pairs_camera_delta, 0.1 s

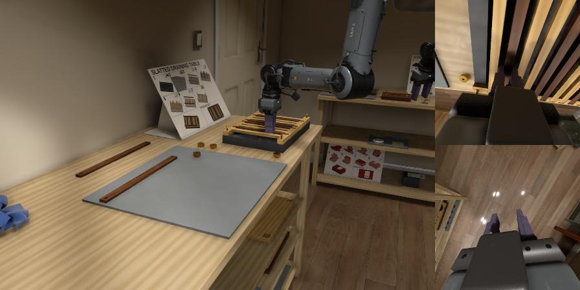R 855 -209 1621, 9 77 63, 96 -23 15, 40. L 197 -58 1435, 0 95 32, 46 -28 84, 16. Base. Camera 469, 0 -95 -32

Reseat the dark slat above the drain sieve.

L: position x=+0 y=+0 z=+0 rotation rx=+0.0 ry=+0.5 rz=+0.2 grip=+15
